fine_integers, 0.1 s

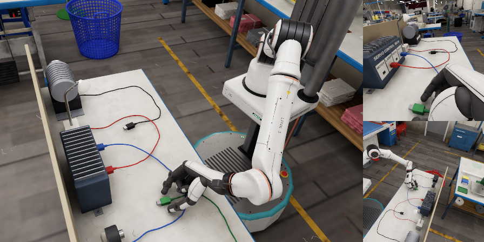R 702 230 20, 63 -18 -75, -28 -96 0, 23, tips 22 36 177, 22 98 178, 9 62 105, -14 57 93, -30 56 84. Base. Camera 1026 613 817, -48 -55 -69, -80 59 9
70168,22963,2038,28272,-4032,10607,2292,2166,3582,17686,2155,9838,17792,901,6170,10522,-1384,5718,9349,-3000,5569,8415,0,0,0

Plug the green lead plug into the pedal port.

70168,22929,1783,28283,-4023,10597,2261,2102,3705,17692,2094,9784,17779,890,6210,10533,-1387,5789,9321,-3013,5567,8355,5,2,-1
